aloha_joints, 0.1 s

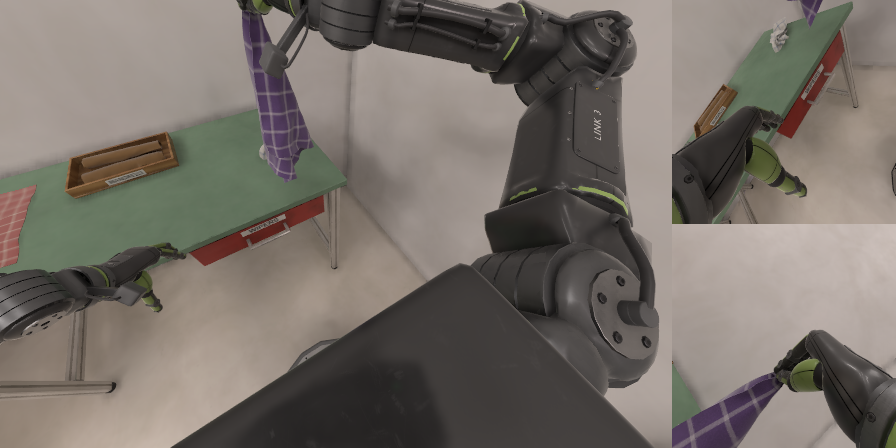R joints 113 55 -92 115 23 -45 58, 586 -164 1348, 87 1 -50, 44 45 78, 0, tips 14 44 124, 21 49 125, 3 52 126, -13 47 121, -27 49 109. L joints 90 65 -107 126 53 -47 47, 425 191 962, 0 0 -100, -87 49 0, 96, tips 15 12 123, 21 -106 124, 4 -106 126, -13 -107 122, -28 -104 102. Torso joints 479. Base. Head -30 55. Camera 82 -38 1437, 50 -29 -82, -50 -87 0
[1.572, 1.131, -1.875, 2.197, 0.919, -0.818, 0.816, 1.00, 0.015, 0.012, 0.123, 0.021, -0.106, 0.124, 0.004, -0.106, 0.126, -0.013, -0.107, 0.122, -0.028, -0.104, 0.102, 1.981, 0.961, -1.610, 2.013, 0.407, -0.794, 1.006, 0.00, 0.014, 0.044, 0.124, 0.021, 0.049, 0.125, 0.003, 0.052, 0.126, -0.013, 0.047, 0.121, -0.027, 0.049, 0.109, 0.479, 0.000, 0.000, 0.000, -0.523, 0.959]

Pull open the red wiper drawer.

[1.572, 1.131, -1.876, 2.193, 0.922, -0.815, 0.813, 1.00, 0.016, 0.011, 0.124, 0.021, -0.105, 0.124, 0.004, -0.106, 0.125, -0.012, -0.107, 0.122, -0.028, -0.104, 0.102, 1.980, 0.958, -1.611, 2.010, 0.406, -0.794, 1.006, 0.00, 0.019, 0.073, 0.109, 0.019, 0.033, 0.118, 0.005, 0.043, 0.121, -0.013, 0.047, 0.121, -0.027, 0.049, 0.109, 0.479, -0.026, -0.010, 0.001, -0.522, 0.959]
